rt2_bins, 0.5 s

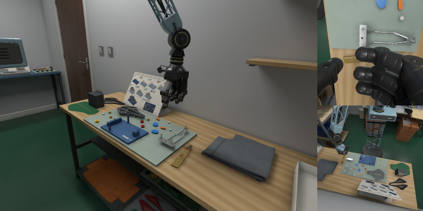R 631 -389 256, -1 1 -100, 99 -13 -1, 21, tips 0 -59 176, 30 -12 158, 0 -15 154, -30 -12 158. Base. Camera -36 -726 514, 79 50 -36, 55 -84 4

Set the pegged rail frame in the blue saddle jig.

0 128 128 89 128 128 128 220 128 128 128 128 128 128 128 128 128 128 128 128 128 128 128
